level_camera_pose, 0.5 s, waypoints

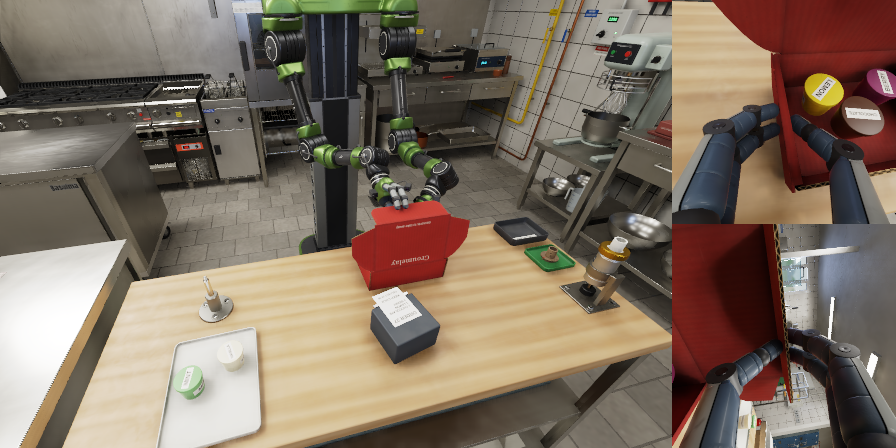R 168 453 701, 22 -11 -97, -2 -99 10, 1, tips 0 -9 144, 12 9 146, -12 9 146. L 289 610 751, 1 61 -79, -100 0 -2, 8, tips 0 13 146, 12 -14 147, -12 -11 146. Base. Camera 672, -1 58 81, 100 1 0
R542613425522489403498401510001t500500500i500500500m500500500 L572652438501561421400500498008t500500500i500500500m500500500 B500500500

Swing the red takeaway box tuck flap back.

R537612435523495403493400504036t500483501i500520500m500520500 L572647439501562421400500499036t500514499i500488500m500485500
